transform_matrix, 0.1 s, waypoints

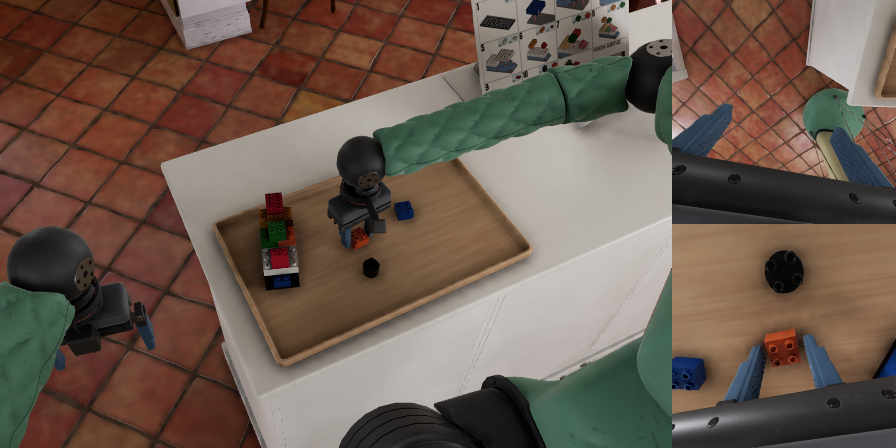R 646 123 27, 0 1 -100, -31 95 1, 44. L 405 559 230, 0 0 -100, 0 -100 0, 110. Base. Camera -48 360 1033, 58 -16 -80, -26 -97 1
right matrix: -0.951 -0.308 -0.002 0.646 -0.308 0.951 0.006 0.123 0.000 0.007 -1.000 0.027; gripper: 0.044
left matrix: 1.000 0.001 -0.002 0.405 0.001 -1.000 -0.001 0.559 -0.002 0.001 -1.000 0.230; gripper: 0.110
base: 0.000 0.000 0.000

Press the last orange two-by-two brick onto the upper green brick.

right matrix: -0.951 -0.308 -0.001 0.646 -0.308 0.951 0.006 0.124 -0.001 0.006 -1.000 0.027; gripper: 0.021
left matrix: 1.000 0.001 -0.001 0.406 0.001 -1.000 0.000 0.559 -0.001 0.000 -1.000 0.230
